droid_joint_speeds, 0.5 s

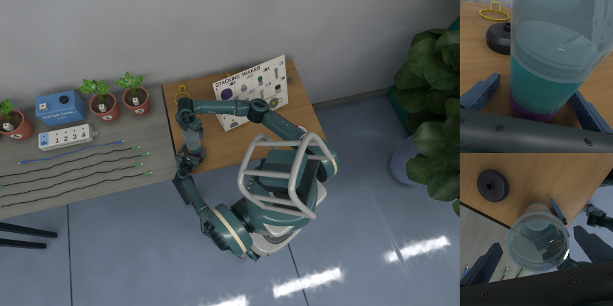R joints 83 -4 -75 56 -105 99 128, 534 50 1031, 0 0 -100, -94 -33 0, 110. L joints 9 1 -5 79 65 -51 106, 533 52 817, 56 -75 -37, -80 -60 1, 107. Torso joints 453. Base. Camera -18 300 2194, 28 -26 -93, -62 -78 3

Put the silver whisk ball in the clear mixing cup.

[0.03, 0.02, 0.02, 0.03, 0.02, 0.04, 0.01, 0.00, -0.06, 0.04, 0.02, 0.10, 0.02, -0.04, 0.03, 0.00, 0.000, 0.000, 0.000, 0.000]
